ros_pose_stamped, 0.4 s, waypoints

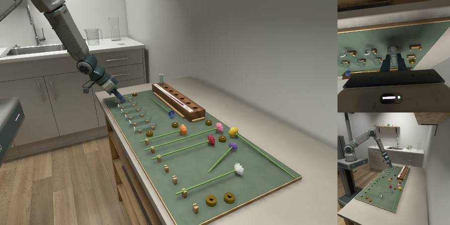R 546 347 859, 57 7 -82, -11 99 1, 19. Base. Camera 440 -679 1273, 28 85 -44, 95 -33 -2
pose: {position: {x: 0.5459, y: 0.3468, z: 0.8586}, orientation: {x: -0.053, y: 0.953, z: 0.020, w: 0.299}}
gripper: {position: 0.0186}
base: {forward: 0.0000, left: 0.0000, turn_left: 0.000}

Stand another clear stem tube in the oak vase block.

pose: {position: {x: 0.5803, y: 0.3497, z: 0.9077}, orientation: {x: 0.156, y: 0.950, z: 0.123, w: 0.242}}
gripper: {position: 0.0136}
